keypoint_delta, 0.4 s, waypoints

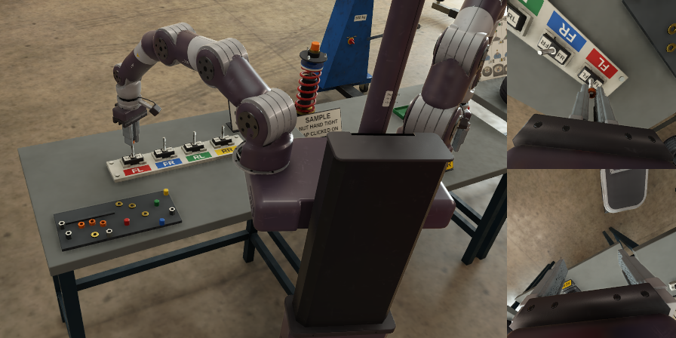R 606 784 1208, 0 100 0, -99 0 -12, 94. L -291 908 1303, 0 100 0, -54 0 -84, 14. Base. Camera 1013, 6 60 80, 100 -9 0

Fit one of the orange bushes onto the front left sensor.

R500500500 L499503502510500511495500487 B500500500
